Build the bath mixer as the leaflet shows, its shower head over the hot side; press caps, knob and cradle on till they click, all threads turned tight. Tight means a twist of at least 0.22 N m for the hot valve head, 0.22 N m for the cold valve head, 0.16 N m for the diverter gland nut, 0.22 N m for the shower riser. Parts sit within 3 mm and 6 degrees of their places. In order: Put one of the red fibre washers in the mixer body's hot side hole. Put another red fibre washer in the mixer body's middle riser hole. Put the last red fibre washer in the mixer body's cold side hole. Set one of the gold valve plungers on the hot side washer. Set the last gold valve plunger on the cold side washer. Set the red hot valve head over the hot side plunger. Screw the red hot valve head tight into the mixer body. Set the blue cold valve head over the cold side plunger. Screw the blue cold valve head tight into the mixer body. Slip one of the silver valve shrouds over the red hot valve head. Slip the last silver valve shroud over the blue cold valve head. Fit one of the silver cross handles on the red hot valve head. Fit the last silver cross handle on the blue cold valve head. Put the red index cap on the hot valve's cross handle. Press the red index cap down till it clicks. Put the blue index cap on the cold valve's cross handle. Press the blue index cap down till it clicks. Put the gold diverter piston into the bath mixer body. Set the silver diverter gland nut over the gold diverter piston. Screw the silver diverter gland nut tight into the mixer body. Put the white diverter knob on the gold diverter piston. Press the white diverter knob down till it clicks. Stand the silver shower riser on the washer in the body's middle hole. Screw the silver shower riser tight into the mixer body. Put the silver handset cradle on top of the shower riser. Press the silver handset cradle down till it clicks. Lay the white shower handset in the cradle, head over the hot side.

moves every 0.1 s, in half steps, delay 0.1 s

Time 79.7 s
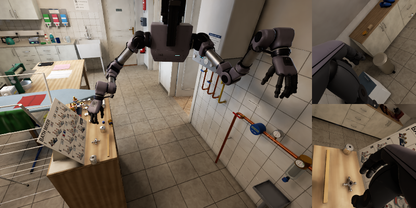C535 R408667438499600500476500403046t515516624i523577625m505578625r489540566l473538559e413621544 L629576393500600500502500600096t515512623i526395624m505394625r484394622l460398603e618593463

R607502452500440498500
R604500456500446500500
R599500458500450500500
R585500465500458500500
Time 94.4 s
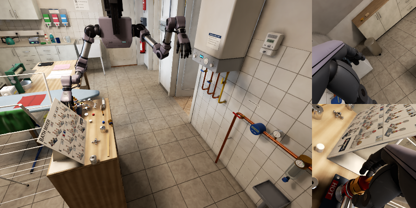C535 R331681492498600500536500407043t515518624i523575625m505576625r489540566l473538559e314632594 L544576520500600500476500597096t515512623i526395624m505394625r484394622l460398603e515593584

R497498501499446497500
R498498499501476498500
hold
hold
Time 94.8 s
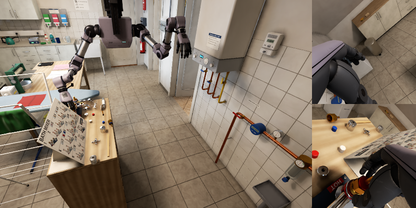C535 R331681492499600499563500423043t515518624i523575625m505576625r489540566l473538559e311628590 L544576520500600500476500597096t515512623i526395624m505394625r484394622l460398603e515593584

hold
Rt500502500i500499500m500499500
Rt500505500i500496500m500496500
hold
Rt500504500i500496500m500496500
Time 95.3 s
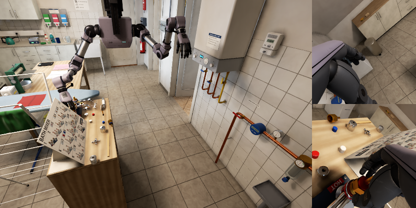C535 R331681492500600500563500422038t515520624i523573625m505573625r489540566l473538559e311628590 L544576520500600500476500597096t515512623i526395624m505394625r484394622l460398603e515593584

Rt500504500i500496500m500496500
Rt500504500i500496500m500496500
Rt500504500i500496500m500496500
Rt500504500i500496500m500496500
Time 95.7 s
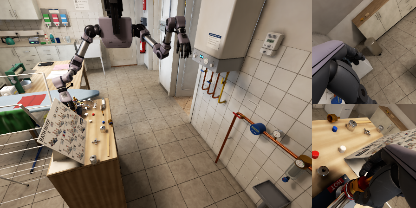C535 R331681492500600500563500422029t515525624i522569625m505569625r489540566l473538559e311628590 L544576520500600500476500597096t515512623i526395624m505394625r484394622l460398603e515593584

Rt500504500i500501500m500501500
Rt500505499i500498499m500498499
Rt501511497i500495499m500495498r500500497l500500498
Rt501516495i499491498m500491497
R500500500500504500500r500500497l500500497
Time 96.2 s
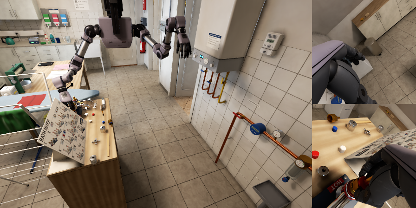C535 R331681492500600500563500422025t515527624i522568625m505568625r489540564l473538559e311628590 L544576520500600500476500597096t515512623i526395624m505394625r484394622l460398603e515593584

R500500500500526500500t502516496i499491498m500491497r500500497
R500500500500552500500l500500498
R501500498500572500500r500500497l500500498
R501502498500582500500r500501497l500500498
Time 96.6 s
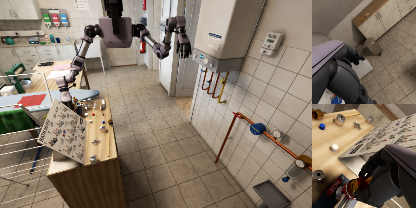C535 R331681492500600500541500409024t515528624i522567625m505568625r489540561l473538556e313630593 L544576520500600500476500597096t515512623i526395624m505394625r484394622l460398603e515593584

R501502498499586502500
R501500498499588502500t502516495r500501498l500501498
R501500498499586502500
R501502498500586500500r500501498l500501498
